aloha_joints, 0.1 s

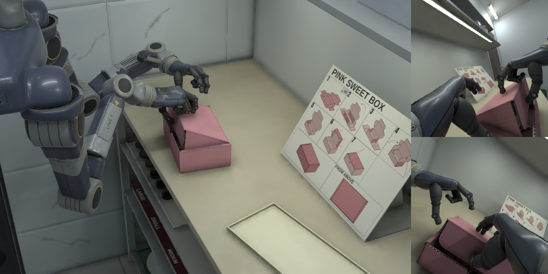R joints -70 26 14 96 -48 -73 48, 453 143 118, 40 15 -90, 91 1 41, 53, tips 15 11 125, 24 79 126, 6 80 126, -10 40 67, -21 39 60. L joints 48 38 -28 63 101 -93 -58, 517 229 123, 2 -78 -62, -55 51 -66, 91, tips 13 15 121, 23 -91 125, 6 -91 126, -10 -41 66, -21 -39 60. Torso joints 602. Base. Camera 44 -1293 984, 27 80 -54, 95 -32 0
[0.836, 0.659, -0.484, 1.107, 1.766, -1.627, -1.012, 0.95, 0.013, 0.015, 0.121, 0.023, -0.091, 0.125, 0.006, -0.091, 0.126, -0.010, -0.041, 0.066, -0.021, -0.039, 0.060, -1.215, 0.458, 0.247, 1.672, -0.837, -1.281, 0.836, 0.55, 0.015, 0.011, 0.125, 0.024, 0.079, 0.126, 0.006, 0.080, 0.126, -0.010, 0.040, 0.067, -0.021, 0.039, 0.060, 0.602, 0.000, 0.000, 0.000]

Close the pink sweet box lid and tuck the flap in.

[0.843, 0.692, -0.470, 1.107, 1.779, -1.647, -0.981, 0.83, 0.015, 0.001, 0.124, 0.023, -0.091, 0.125, 0.006, -0.091, 0.125, -0.010, -0.041, 0.066, -0.021, -0.039, 0.059, -1.233, 0.386, 0.222, 1.668, -0.919, -1.211, 0.935, 0.39, 0.015, 0.016, 0.125, 0.024, 0.079, 0.126, 0.006, 0.080, 0.125, -0.010, 0.040, 0.067, -0.021, 0.039, 0.060, 0.602, 0.000, 0.000, 0.000]
